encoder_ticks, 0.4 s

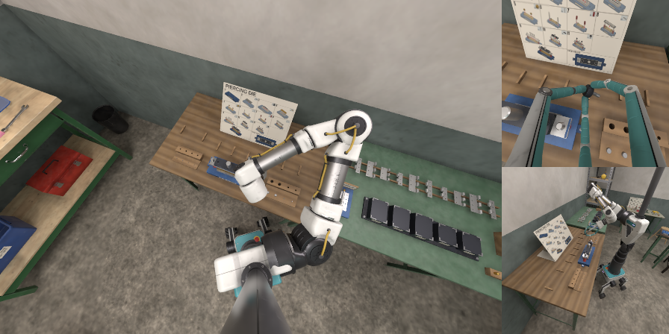R joints 131 32 -108 139 -108 98 66, 469 -157 159, 66 -30 -68, -66 -66 -35, 16, tips 0 -4 198, 17 9 199, -17 9 199. Torso joints 260. Base. Camera 135 -22 939, 36 -9 -93, -26 -97 0
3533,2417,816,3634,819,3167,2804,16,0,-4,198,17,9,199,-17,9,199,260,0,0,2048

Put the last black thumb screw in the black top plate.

3573,2197,783,3568,813,3194,3146,1,0,1,197,8,4,196,-6,5,196,261,0,0,2048
